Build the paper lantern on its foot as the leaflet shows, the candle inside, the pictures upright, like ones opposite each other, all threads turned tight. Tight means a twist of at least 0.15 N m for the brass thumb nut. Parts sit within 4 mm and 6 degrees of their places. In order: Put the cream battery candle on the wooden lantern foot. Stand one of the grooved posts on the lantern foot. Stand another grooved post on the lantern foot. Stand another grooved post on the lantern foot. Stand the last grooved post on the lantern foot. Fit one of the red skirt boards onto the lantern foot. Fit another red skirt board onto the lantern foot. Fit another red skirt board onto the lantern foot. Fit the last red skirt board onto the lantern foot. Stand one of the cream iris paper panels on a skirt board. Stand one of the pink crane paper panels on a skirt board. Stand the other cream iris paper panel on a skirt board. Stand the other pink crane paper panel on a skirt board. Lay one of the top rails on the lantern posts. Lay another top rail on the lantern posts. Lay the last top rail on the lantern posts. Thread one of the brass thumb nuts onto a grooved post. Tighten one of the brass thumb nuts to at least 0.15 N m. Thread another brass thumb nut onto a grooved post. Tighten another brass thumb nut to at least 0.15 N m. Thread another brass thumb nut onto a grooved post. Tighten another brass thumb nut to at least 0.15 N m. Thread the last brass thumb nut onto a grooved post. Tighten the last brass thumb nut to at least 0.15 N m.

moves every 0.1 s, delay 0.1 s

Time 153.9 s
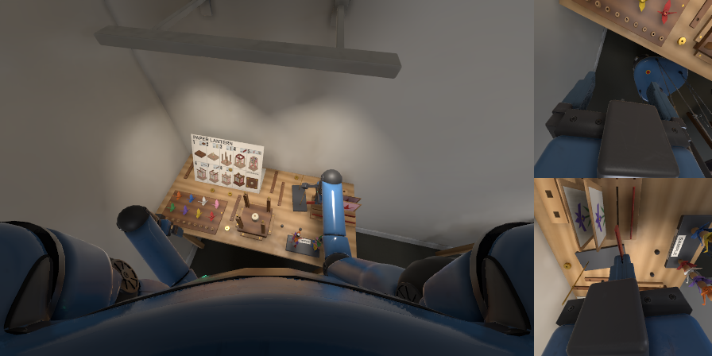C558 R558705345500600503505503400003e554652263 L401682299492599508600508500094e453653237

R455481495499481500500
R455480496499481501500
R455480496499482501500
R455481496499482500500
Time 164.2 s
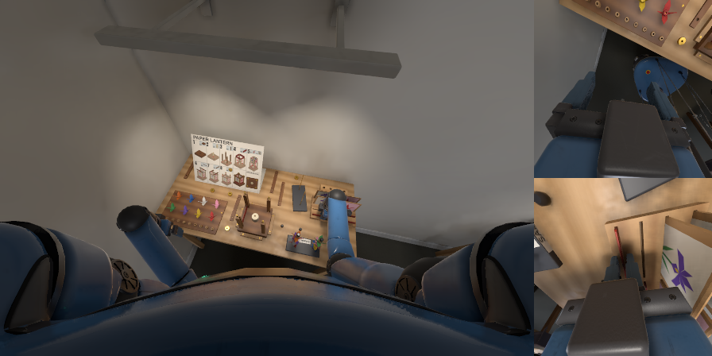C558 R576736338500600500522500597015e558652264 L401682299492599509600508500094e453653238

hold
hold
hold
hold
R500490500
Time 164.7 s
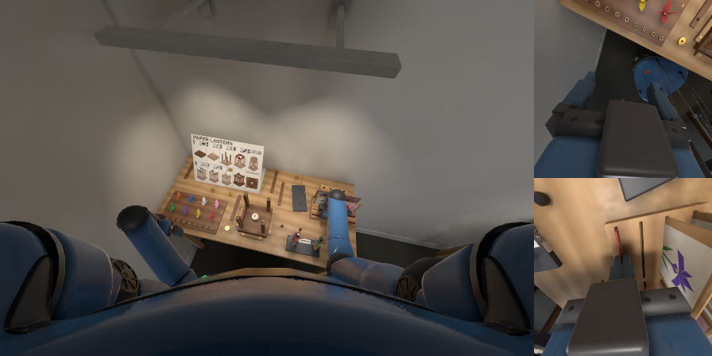C558 R576736338500600500522500597003e558652264 L401682299492599509600508500094e453653238

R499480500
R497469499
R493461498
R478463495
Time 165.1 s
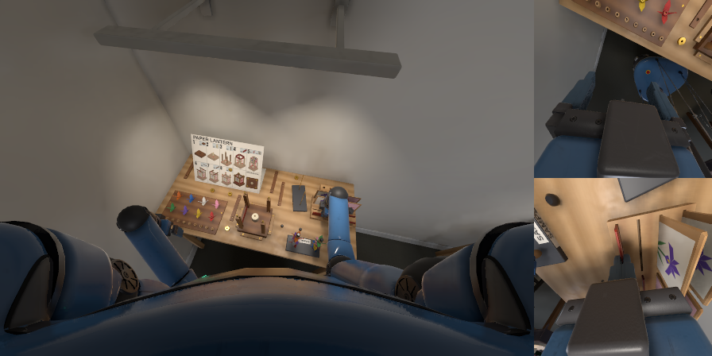C558 R575726337500600500522500597004e557653260 L401682299492599508600508500094e453653238

R463470492
R455474491
R453476491
R452478490
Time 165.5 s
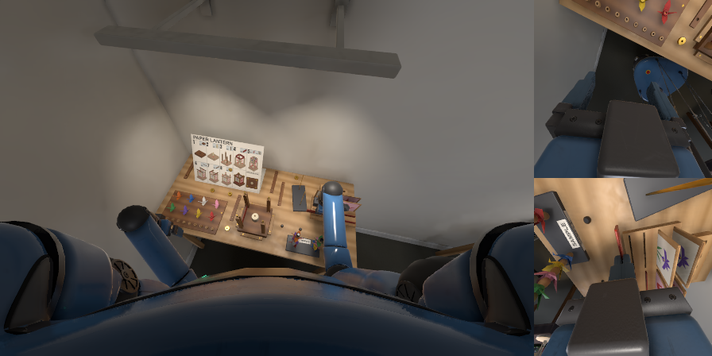C558 R559712334501600500522499597003e554654254 L401682299492599508600508500094e453653238

R452478490
R453477490
R453477490
R452478491
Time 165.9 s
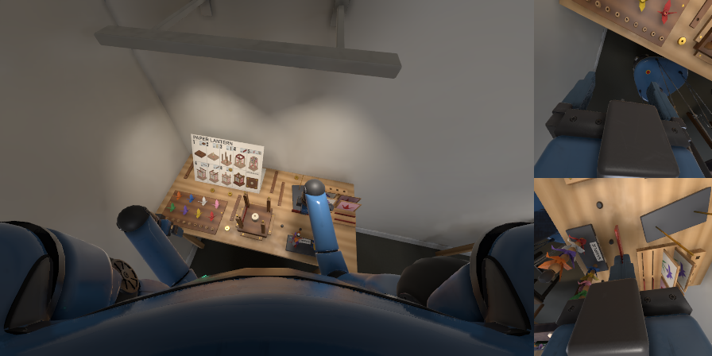C558 R539702330500600500522499597003e552654252 L401682299492599508600508500094e453653238

R452478491
R452477490
R452477491
R452477491501500502500
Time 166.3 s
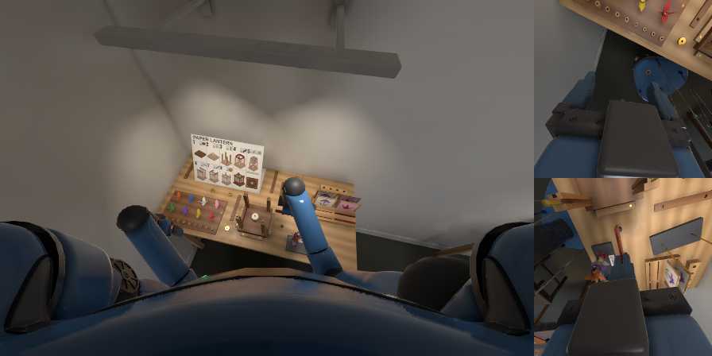C558 R518692326500600500522499597003e549653256 L401682299492599508600508500094e453653238

R452477490503500503500
R451479489503500503500
R450482489503500504500
R452489490
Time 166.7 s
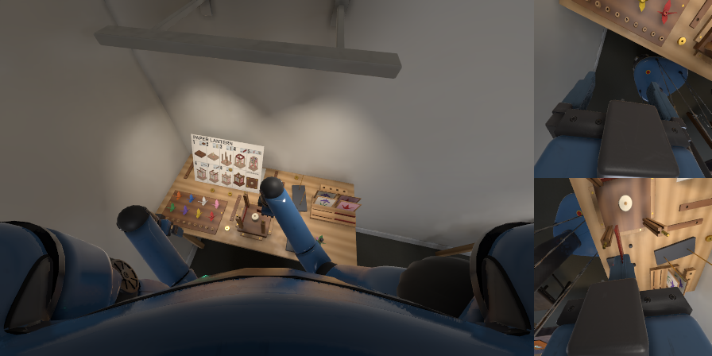C558 R497683321497600505523496597003e543652259 L401682299492599508600508500094e453653238

R456497492499499501500
R471507495496499498500
R487515498495500496500
R496518500497500497500
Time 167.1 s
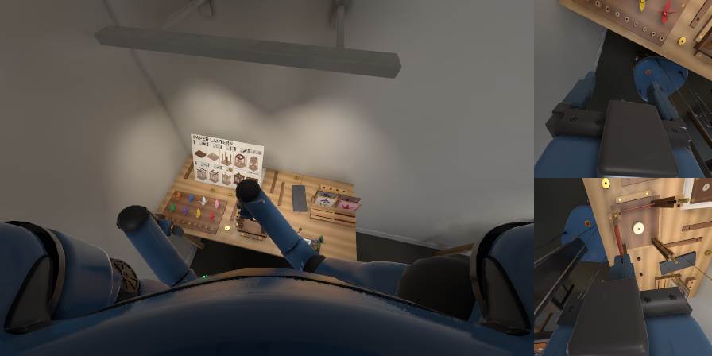C558 R482683318498600502522499598003e536650264 L401682299492599509600508500094e453653238

R500516500499500499500
R501511500
R500506500
R500503500
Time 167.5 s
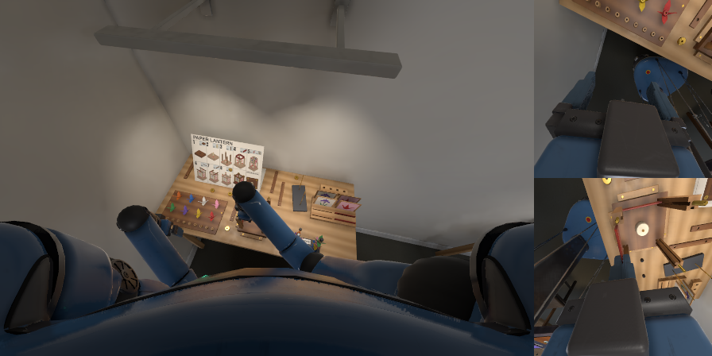C558 R481689319500600500522500598003e535650264 L401682299492599509600508500094e453653238

R500502499
hold
R500500500
hold
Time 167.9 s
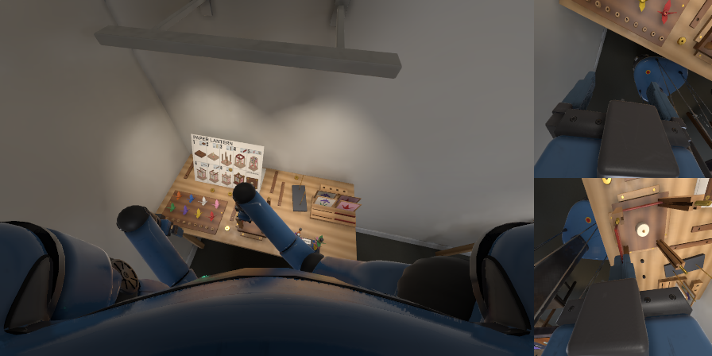C558 R481690318500600500522500598003e536651263 L401682299492599509600508500094e453653238

hold
R500501501
R500503502
R500504502
R500504501
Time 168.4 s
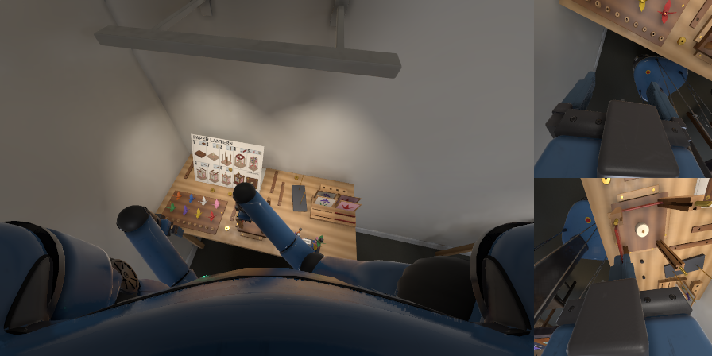C558 R481691319500600500522500598003e536650264 L401682299492599509600508500094e453653238

R500503500
R501503499
R501504499
R500504500
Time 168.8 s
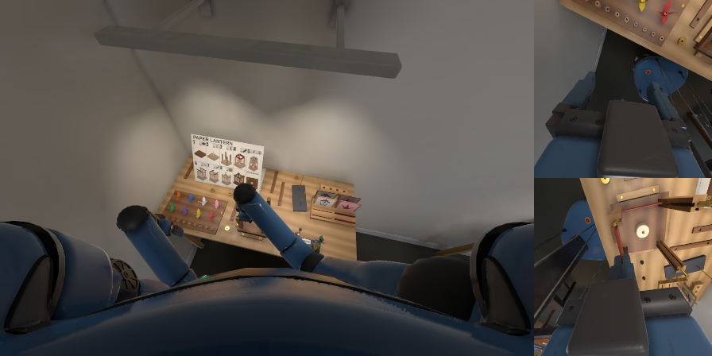C558 R481693319500600500522500598003e536651263 L401682299492599509600508500094e453653238

hold
hold
hold
R500511500
